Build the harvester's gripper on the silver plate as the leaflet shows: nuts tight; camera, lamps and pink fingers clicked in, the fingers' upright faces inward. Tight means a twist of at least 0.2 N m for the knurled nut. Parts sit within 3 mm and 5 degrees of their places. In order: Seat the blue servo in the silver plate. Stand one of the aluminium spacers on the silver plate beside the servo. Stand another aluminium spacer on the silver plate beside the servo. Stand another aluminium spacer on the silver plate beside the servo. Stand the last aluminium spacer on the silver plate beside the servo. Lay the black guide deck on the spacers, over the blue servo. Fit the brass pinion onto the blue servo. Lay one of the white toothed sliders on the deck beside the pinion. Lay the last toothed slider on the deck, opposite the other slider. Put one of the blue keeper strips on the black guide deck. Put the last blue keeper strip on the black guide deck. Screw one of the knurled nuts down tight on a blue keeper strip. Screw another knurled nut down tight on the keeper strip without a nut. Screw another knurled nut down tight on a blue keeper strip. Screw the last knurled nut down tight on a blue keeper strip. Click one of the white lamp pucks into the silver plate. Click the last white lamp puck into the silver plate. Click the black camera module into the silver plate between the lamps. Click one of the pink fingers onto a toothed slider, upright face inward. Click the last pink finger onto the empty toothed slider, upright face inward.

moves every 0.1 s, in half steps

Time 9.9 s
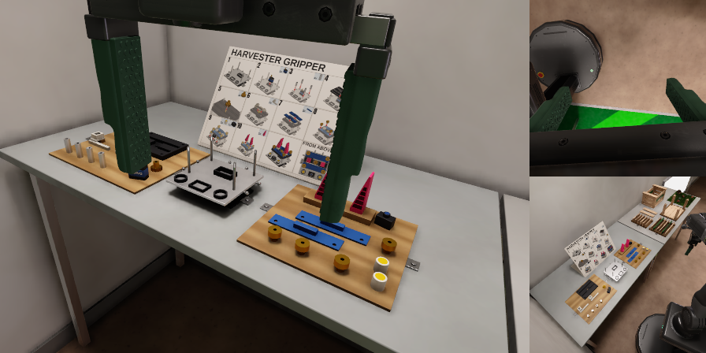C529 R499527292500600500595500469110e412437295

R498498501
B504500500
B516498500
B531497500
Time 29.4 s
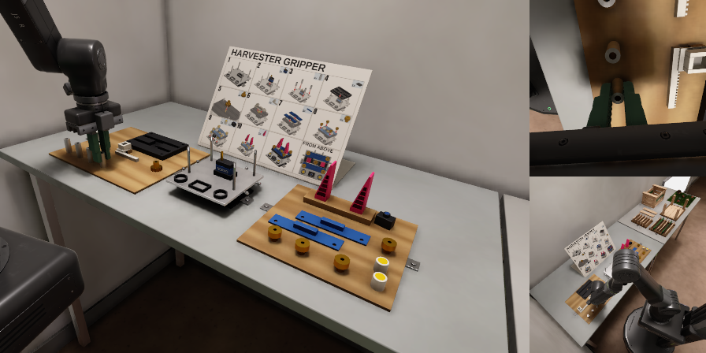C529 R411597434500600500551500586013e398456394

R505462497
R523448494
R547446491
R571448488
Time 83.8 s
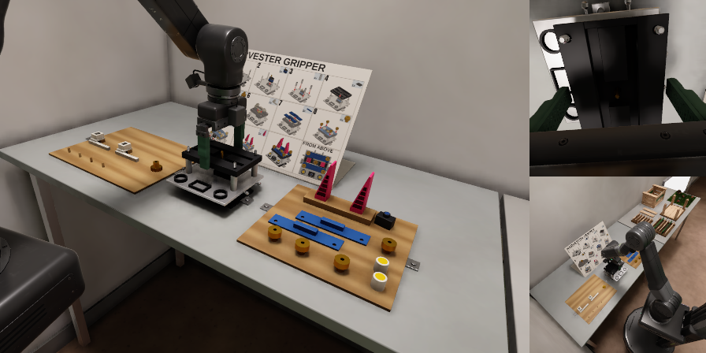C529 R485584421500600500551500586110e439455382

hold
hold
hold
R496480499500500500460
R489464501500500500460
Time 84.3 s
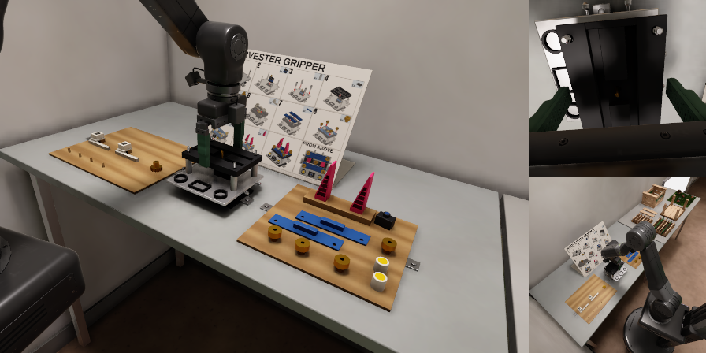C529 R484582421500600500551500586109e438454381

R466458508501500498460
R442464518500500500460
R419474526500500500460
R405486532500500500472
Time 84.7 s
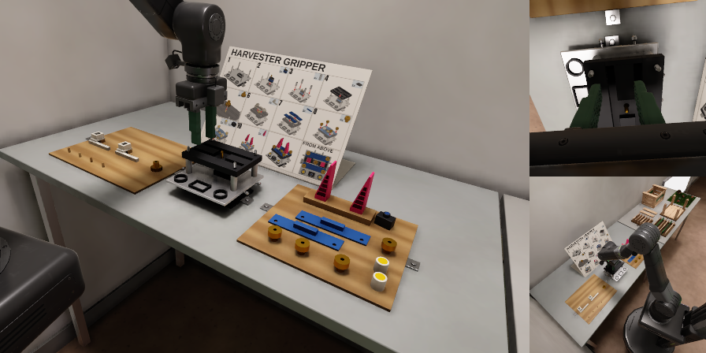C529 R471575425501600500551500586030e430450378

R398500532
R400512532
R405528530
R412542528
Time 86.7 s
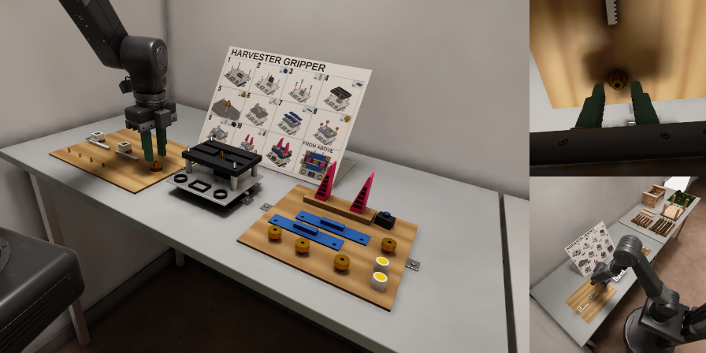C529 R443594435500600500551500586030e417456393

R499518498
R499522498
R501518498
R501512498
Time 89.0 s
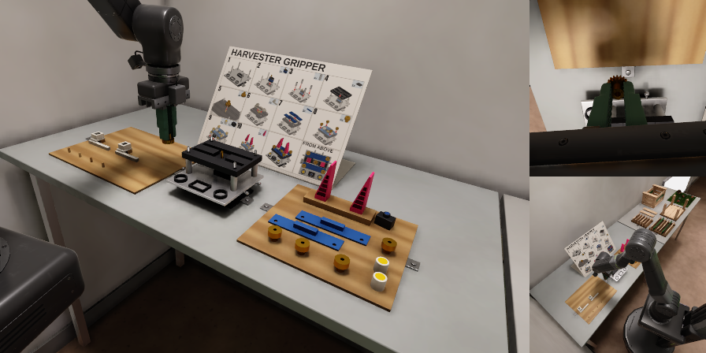C529 R454577431500600501546499589013e419449381

R589454469500492500500
R594470466500492500500
R594482466500492500500
R587496470499494498500
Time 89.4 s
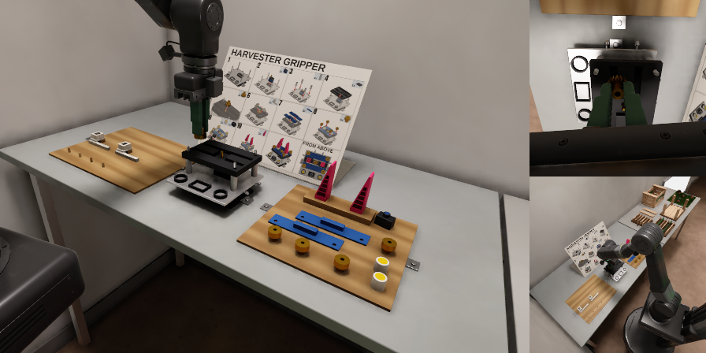C529 R474571424499600501541500591013e428448376

R573508472499496498500
R552518480
R533522487
R514514494
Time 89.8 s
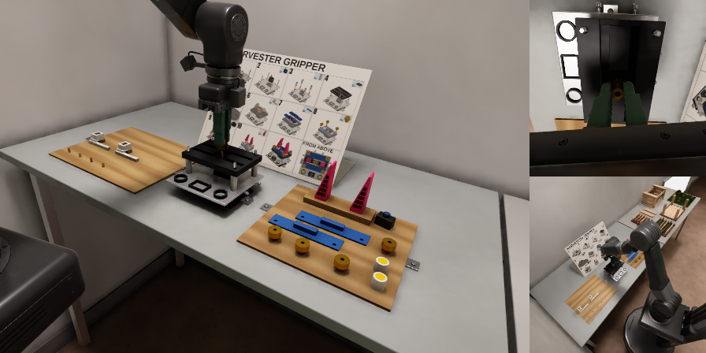C529 R485575421500600500539500592013e435451377

hold
hold
hold
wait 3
R496498499
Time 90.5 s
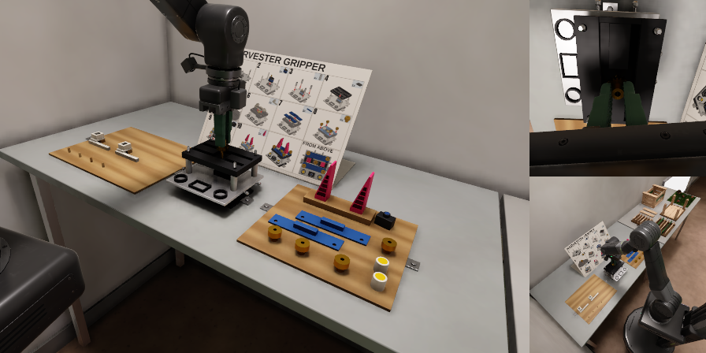C529 R485576420500600500539500592013e436451377

hold
hold
hold
R499500498
R499502498500498500500
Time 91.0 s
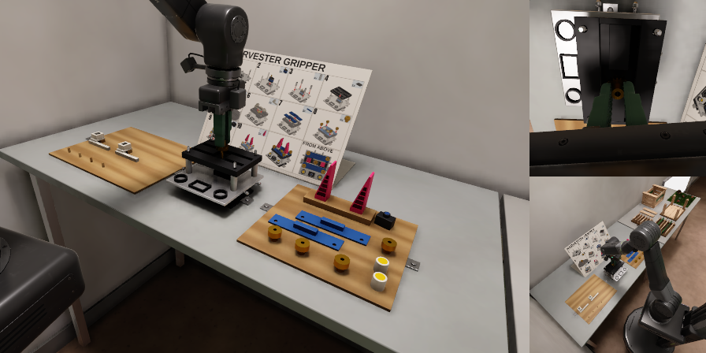C529 R485576421500600500539500592013e436451377

R499504498
R498506499
R498508499
R498510499
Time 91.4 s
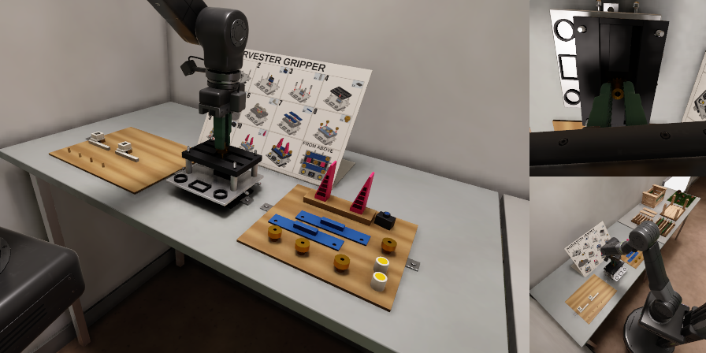C529 R485577421500600500539500592013e436452378

R499510498
R499510498
R499510498
R499510498
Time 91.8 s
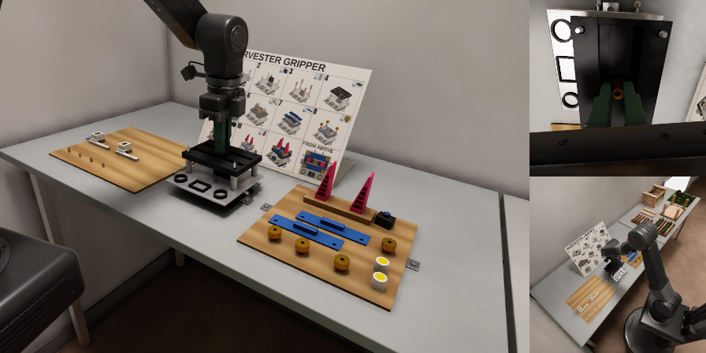C529 R485580420500600500539500592013e437453379

R498506499
R498502499
hold
hold
R499500498502500501510
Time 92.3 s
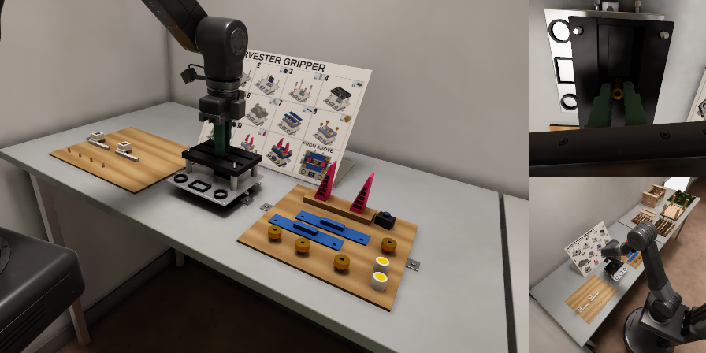C529 R485581421500600500539500592013e438453380

R499500498502500501509
hold
hold
hold
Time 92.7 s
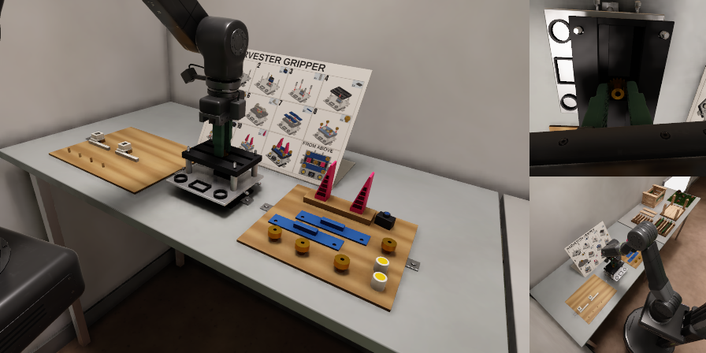C529 R485581420500600501539499592023e438453380

hold
hold
hold
R493482502500500500518
R484468505
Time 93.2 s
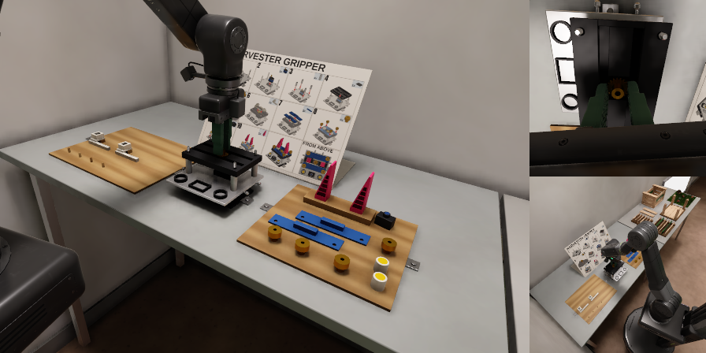C529 R484579421500600501539500592022e437453379

R461468517500502500500
R437480529498504499500
R416490541498504499500
R406498547500506500500
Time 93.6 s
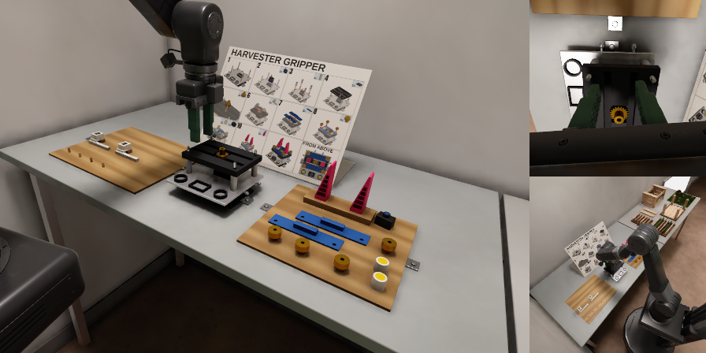C529 R470575428500600500541500591040e429450379

R402504548502506501500
R402508548502506501500
R404512546500506500500
R404516546500506500500
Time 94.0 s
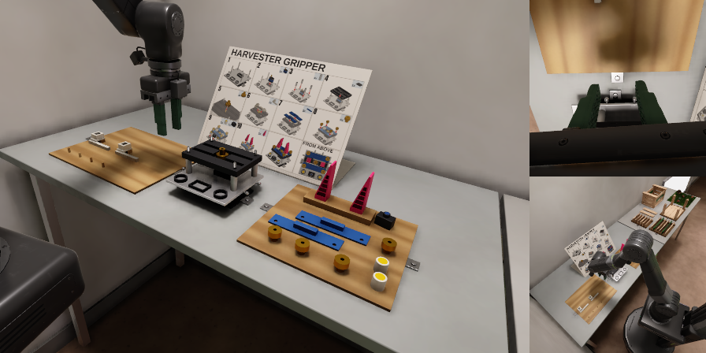C529 R449578439501600500545500589040e419450384

R404518548501506502500
R404522546501506502500
R407526545500506500500
R411530544500506500500
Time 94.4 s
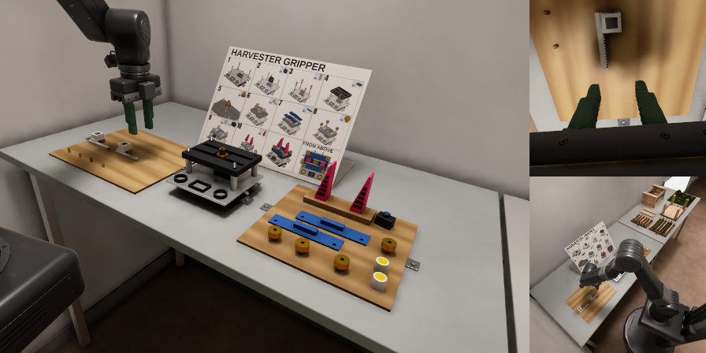C529 R429583449501600500550500587040e409454391

R423534539
R436536531
R456536520
R476532511
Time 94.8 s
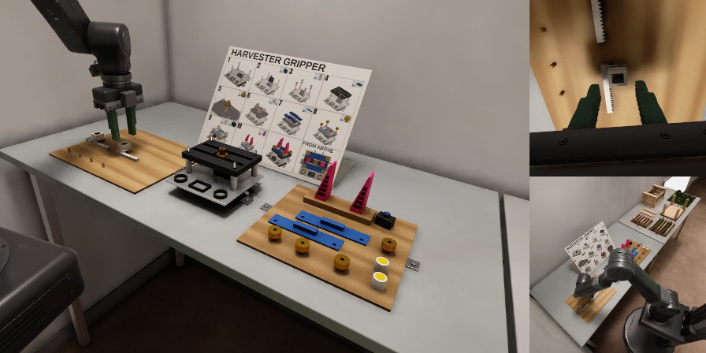C529 R417591455501600500550500586040e402460399

R491518503502502501500
hold
R501498498
hold
hold
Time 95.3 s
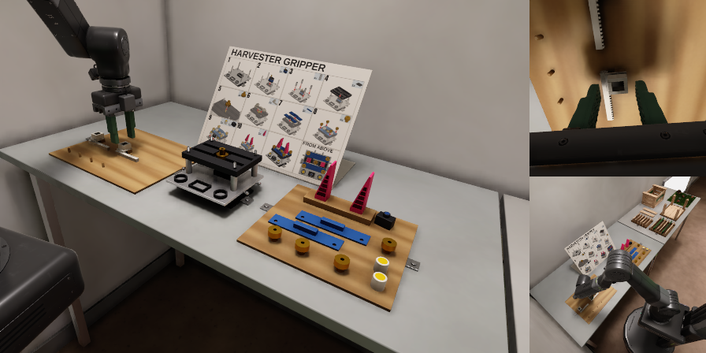C529 R416593456500600500551500586040e401461400

hold
R501498496
hold
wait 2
R502508499
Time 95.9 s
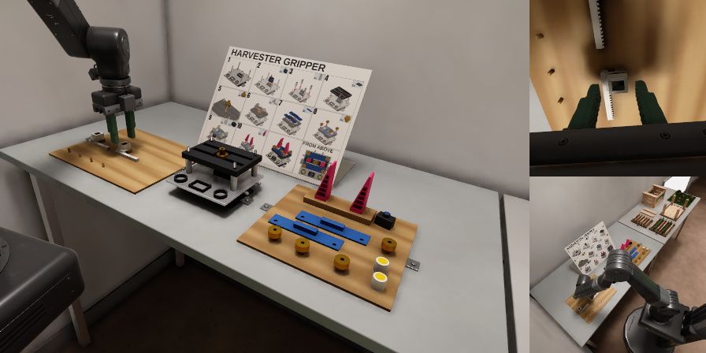C529 R416593456500600500551500586040e401461400

R502518499
R501522498
R501520498
R501514498
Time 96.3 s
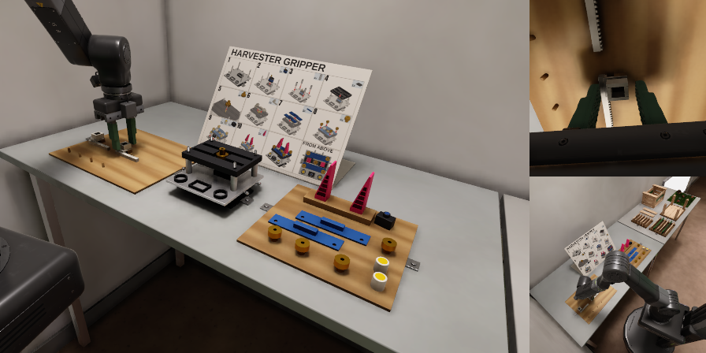C529 R416597456500600500551500586040e401463403

R501506498
hold
hold
R501498498499500502460
hold
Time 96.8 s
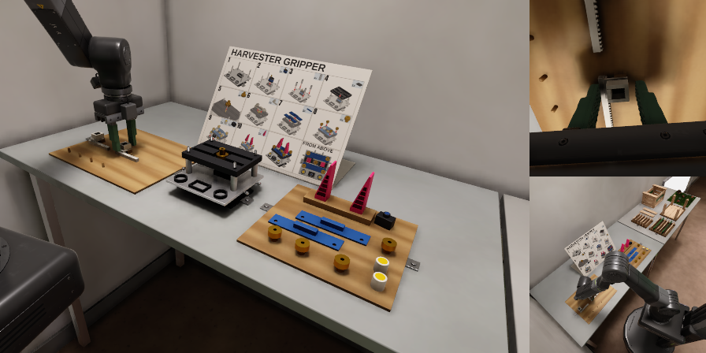C529 R416598456500600500551500586040e401464404

hold
hold
hold
hold
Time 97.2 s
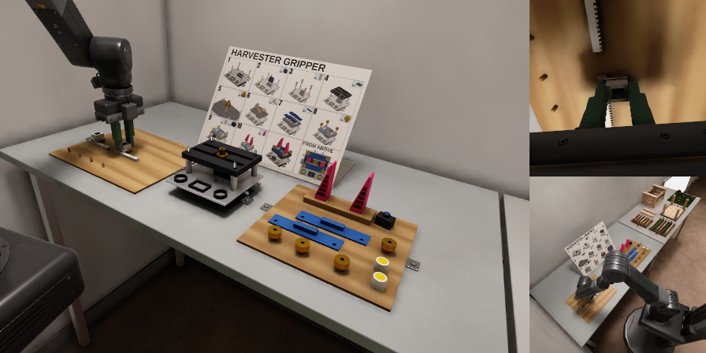C529 R416598456500600500551500586024e401464404

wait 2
R501482498
R505462497
R518444489
R536438479
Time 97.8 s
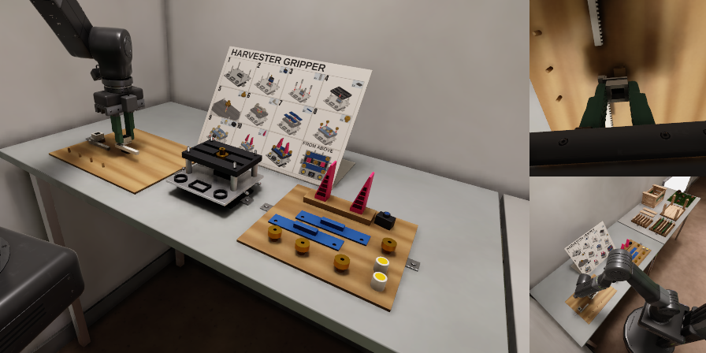C529 R418591455500600500551500586024e402460399

R557436471
R572440463
R579448459
R582456456
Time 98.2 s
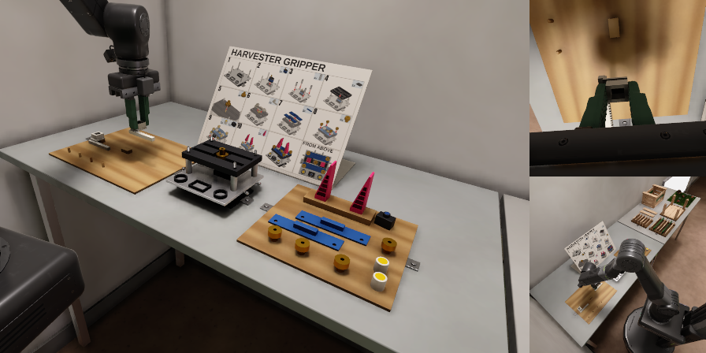C529 R432579448499600500551500586024e410452389

R585462455
R587466455
R589472454
R590478452
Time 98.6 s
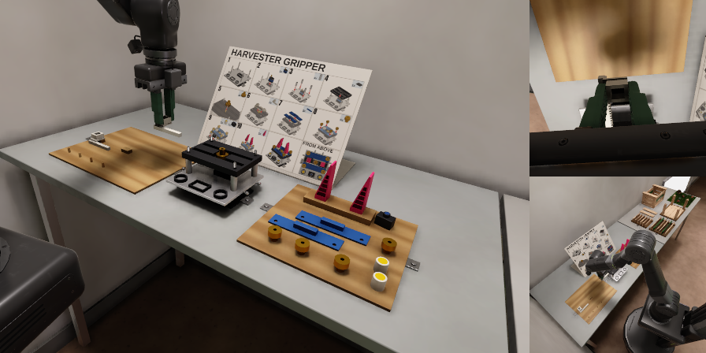C529 R451571439499600500551500586024e418448381

R590486452
R587494455
R575508460
R560520466
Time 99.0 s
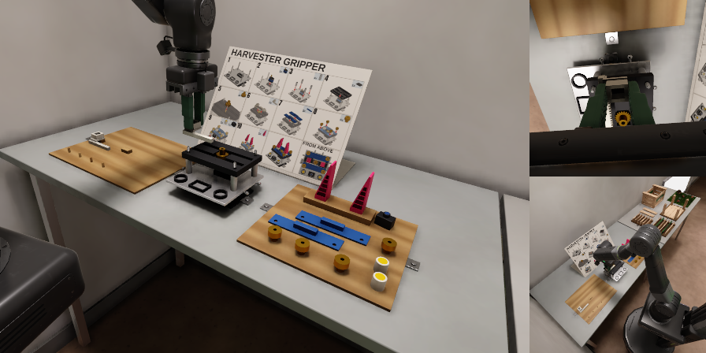C529 R469571429499600500551500586024e427448377

R540528479
R520530489
R506518495
hold
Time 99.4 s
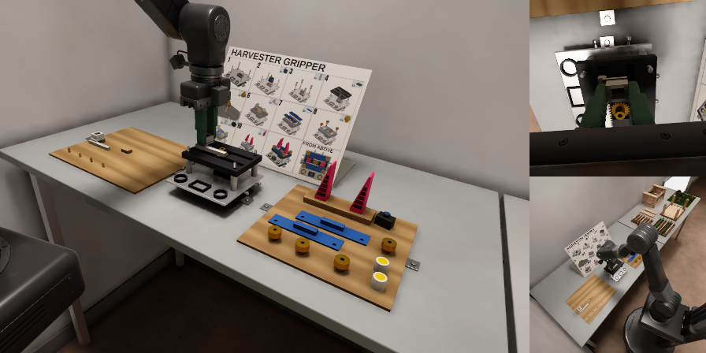C529 R475576426499600500551501586024e431451380

R499498498
hold
hold
hold
R496498499
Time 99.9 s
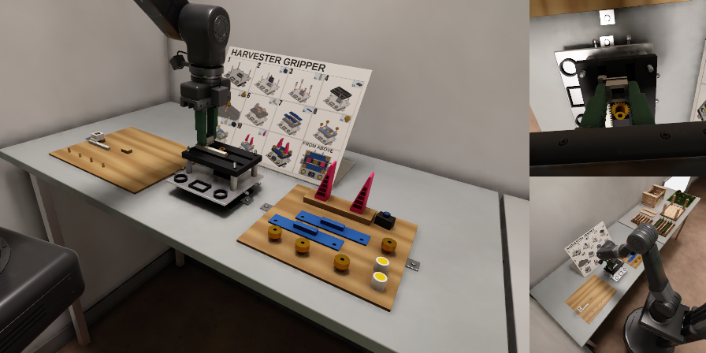C529 R475576426500600500551500586024e431451380

hold
hold
hold
R498500499
R498502499
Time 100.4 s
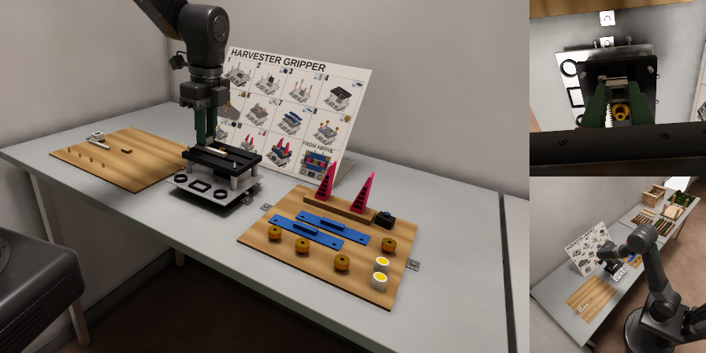C529 R475576426500600500551500586024e431451380

R499504498
R499506498
R499510498
R499510498
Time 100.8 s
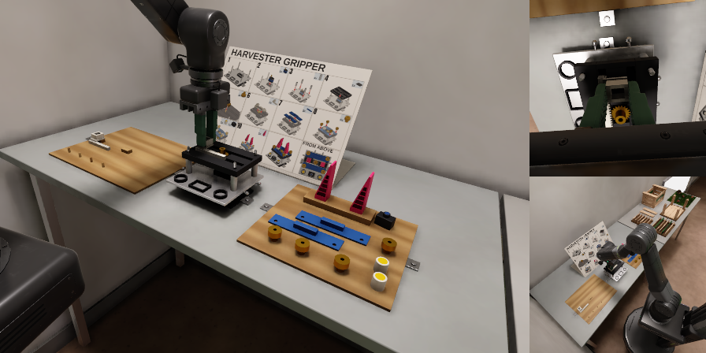C529 R475578426500600500551500586024e432452381

R499510498
R499508498
hold
R498500499
R498500499
hold
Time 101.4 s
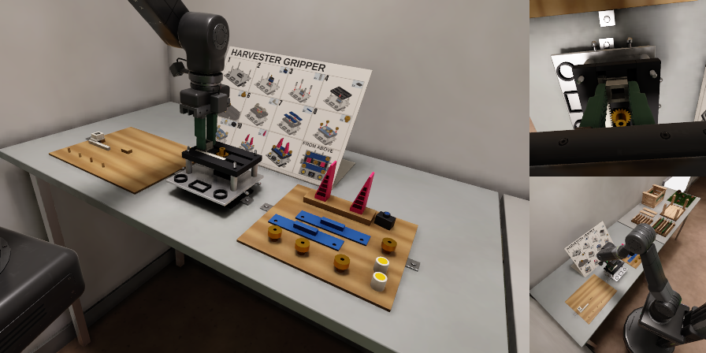C529 R475580426500600500551500586024e432452382

R498500499500500500510
R498500499500500500509
hold
R499500498
hold
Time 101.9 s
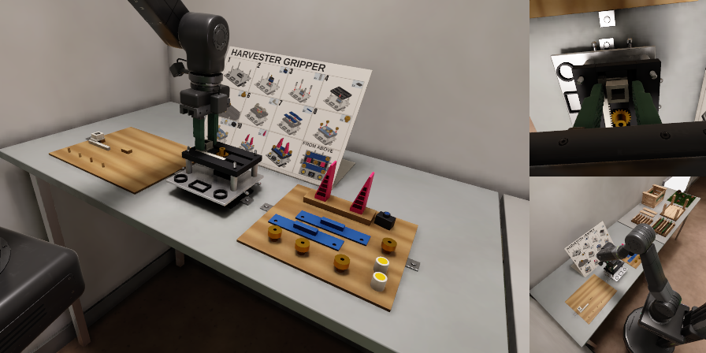C529 R475580426499600499551501586033e432453382

hold
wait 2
R496480501500500500508
R486464506
R461464517
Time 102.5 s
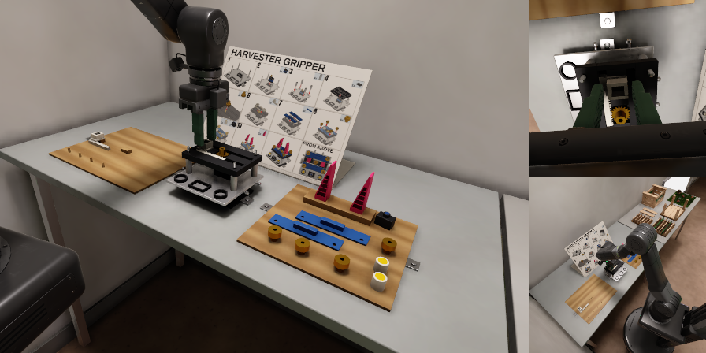C529 R474576427499600500551501586040e430451380

R439476529
R416490541
R404498548
R399504551
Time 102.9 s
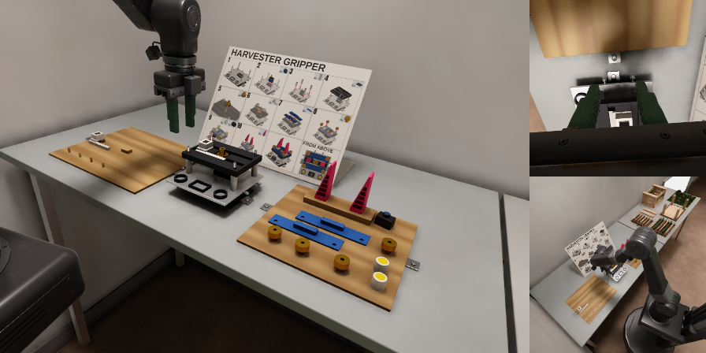C529 R457574436500600499551501586041e421449381

R399510551
R401514549502500501500
R401518549
R401520549
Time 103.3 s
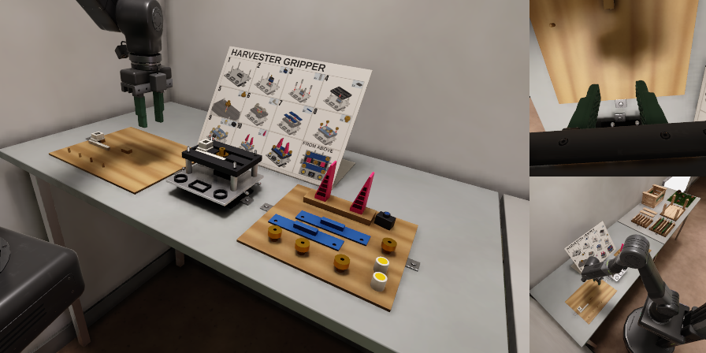C529 R436577447500600500551500586041e411452387

R403522550
R403524550
R403524550
R404528548
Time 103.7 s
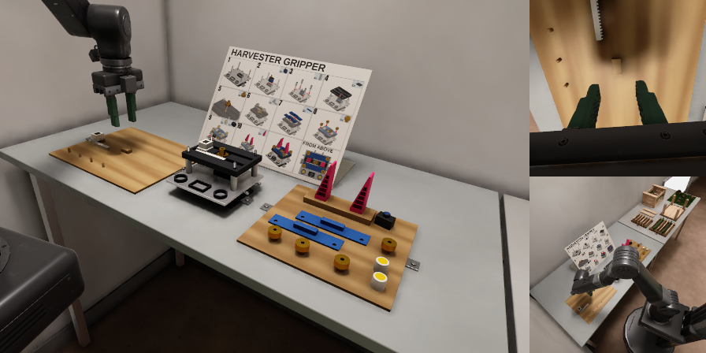C529 R415582458500600500551500586041e401457395

R407530545
R418530542
R431530535
R448528526
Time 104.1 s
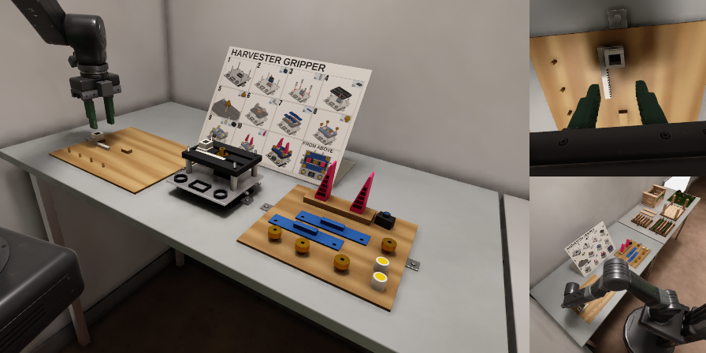C529 R397589467500600500551500586041e391464403

R466526517
R486514506
R496504499
hold
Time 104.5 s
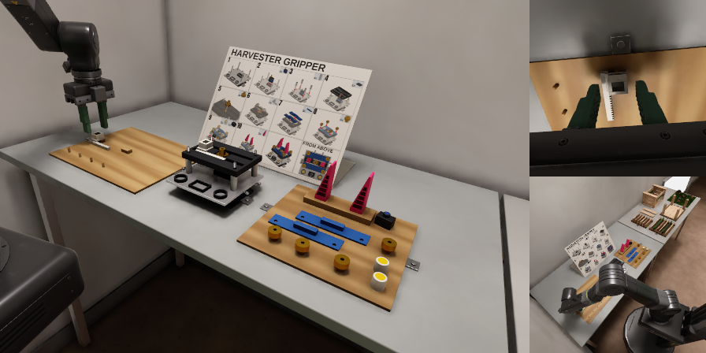C529 R392593470500600500551500586041e388467405

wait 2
R502498499
R504498499
R505498497
hold
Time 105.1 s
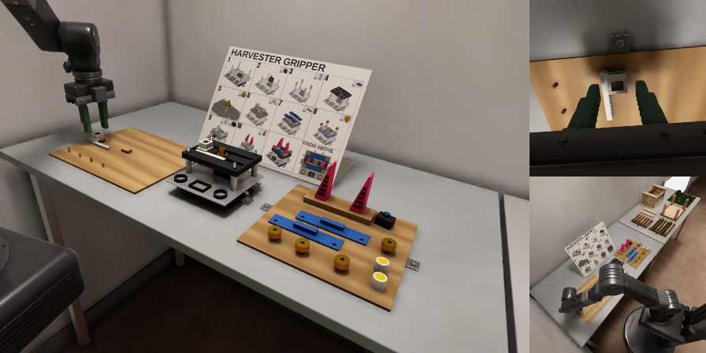C529 R392593470500600500551500586041e388467405

hold
hold
R501506498
R501516498501500498500
R501522498
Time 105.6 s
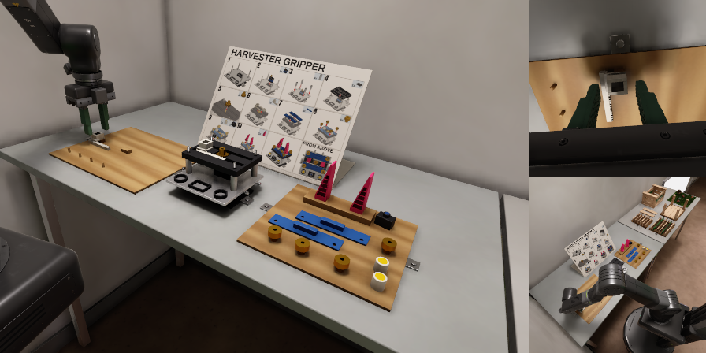C529 R393594470500600500551500586041e388468406

R501520498
R501512498
R501506498
hold
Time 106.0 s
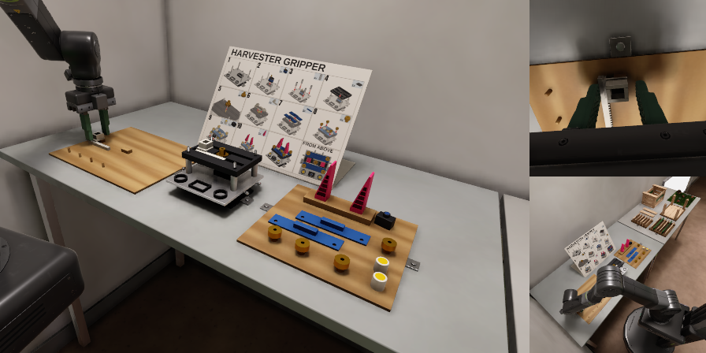C529 R392598470500600500551500586041e388470408

hold
R501498498500500500460
hold
hold
hold
